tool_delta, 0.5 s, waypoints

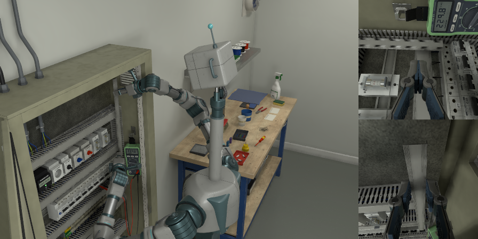R -301 665 1693, -81 37 45, 49 1 87, 23. L -307 968 1602, -14 1 99, 0 100 -1, 0. Base. Camera 1427, 0 43 90, 100 1 0

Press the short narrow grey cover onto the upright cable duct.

R502508510498501495477 L506498511 B500500500
